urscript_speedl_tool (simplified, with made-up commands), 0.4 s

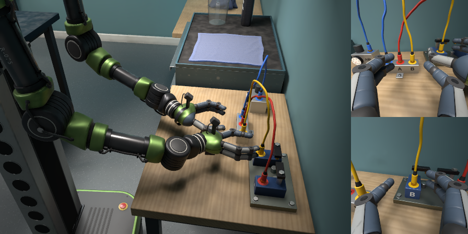R 217 607 666, 100 5 -3, -2 -15 -99, 67, tips 0 -42 147, 12 42 147, -12 42 147. L 143 608 789, 99 8 -12, -13 13 -98, 62, tips 0 39 146, 12 -39 147, -12 -39 147. Base. Camera 688, -1 61 80, 100 1 0

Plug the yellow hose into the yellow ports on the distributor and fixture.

right: speedl(in_tool([0.041, 0.066, -0.159, 0.01, -0.03, 0.01]), a=5)
right: rq_move(94)
right: set_thumb([0.000, 0.000, 0.000])
right: set_index([0.000, 0.000, 0.000])
right: set_middle([0.000, 0.000, 0.000])
left: speedl(in_tool([0.001, 0.000, -0.001, 0.00, 0.00, 0.00]), a=5)
left: rq_move(95)
left: set_thumb([0.000, 0.003, 0.000])
left: set_index([0.000, -0.003, 0.000])
left: set_middle([0.000, -0.003, 0.000])
set_base([0.000, 0.000, 0.000])
